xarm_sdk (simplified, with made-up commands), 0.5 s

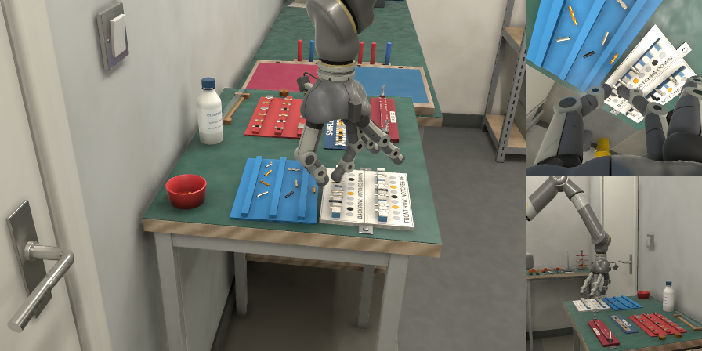R 475 -228 66, 0 0 -100, -91 -41 0, 8, tips 0 -17 176, 30 120 161, 0 15 178, -30 125 157. Base. Camera 636 616 536, -4 -87 -49, -100 5 -1
arm.set_servo_cartesian([474.6, -227.9, 66.1, 180.0, 0.1, -65.8])
arm.set_gripper_position(45)
arm.move_thumb(0.0, -16.7, 176.1)
arm.move_index(30.3, 119.7, 161.4)
arm.move_middle(0.0, 14.7, 177.9)
arm.move_ring(-30.3, 124.6, 157.0)
base.move(0.0, 0.0, 0.0)

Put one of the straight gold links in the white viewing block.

arm.set_servo_cartesian([482.0, -243.1, 65.7, 180.0, -0.2, -44.5])
arm.move_thumb(0.0, -16.7, 176.3)
arm.move_index(30.3, 121.1, 159.7)
arm.move_middle(0.0, 15.2, 177.9)
base.move(-0.1, 0.0, 0.0)
